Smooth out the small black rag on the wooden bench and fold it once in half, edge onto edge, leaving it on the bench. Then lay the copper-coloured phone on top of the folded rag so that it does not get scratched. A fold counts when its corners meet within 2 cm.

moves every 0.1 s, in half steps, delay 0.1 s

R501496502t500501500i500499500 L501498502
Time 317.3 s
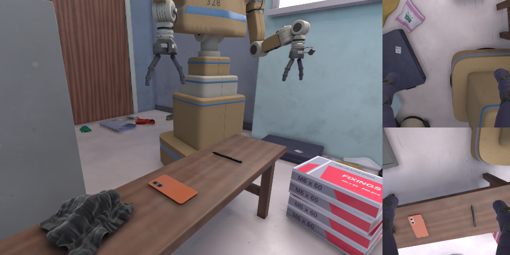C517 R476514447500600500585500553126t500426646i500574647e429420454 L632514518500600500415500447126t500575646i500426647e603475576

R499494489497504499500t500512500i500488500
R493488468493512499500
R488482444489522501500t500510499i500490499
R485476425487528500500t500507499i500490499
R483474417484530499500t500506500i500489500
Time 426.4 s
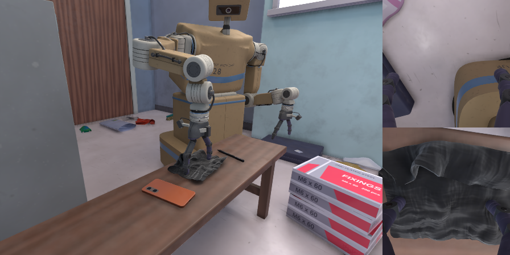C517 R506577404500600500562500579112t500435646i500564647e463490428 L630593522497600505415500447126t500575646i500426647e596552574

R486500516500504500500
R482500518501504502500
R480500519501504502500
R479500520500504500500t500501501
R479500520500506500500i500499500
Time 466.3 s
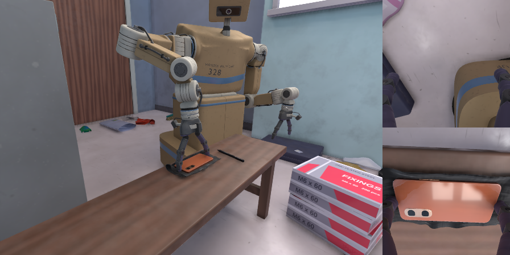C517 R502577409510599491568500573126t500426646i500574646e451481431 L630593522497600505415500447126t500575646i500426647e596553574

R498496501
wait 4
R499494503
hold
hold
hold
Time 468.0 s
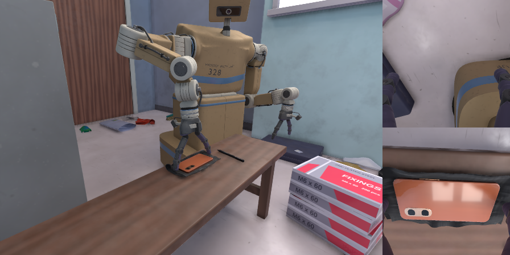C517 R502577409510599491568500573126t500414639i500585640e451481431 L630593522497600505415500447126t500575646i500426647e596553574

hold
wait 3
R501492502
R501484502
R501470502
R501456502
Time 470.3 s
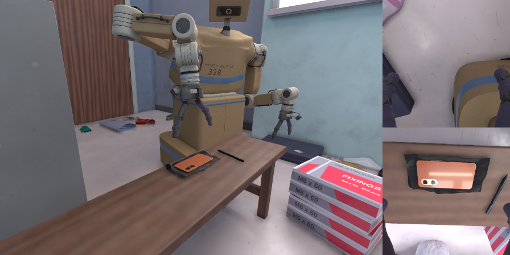C517 R502549409510599491568500573126t500414640i500585640e447467434 L630593522497600505415500447126t500575646i500426647e596553574

hold
hold
hold
hold
hold
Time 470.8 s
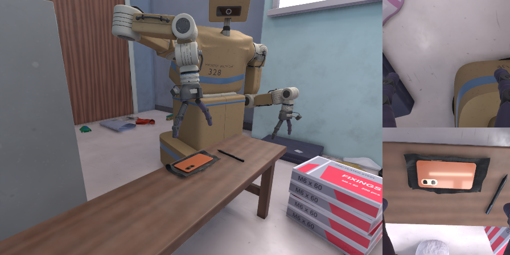C517 R502549409510599491568500573126t500414640i500585640e447467434 L630593522497600505415500447126t500575646i500426647e596553574

done
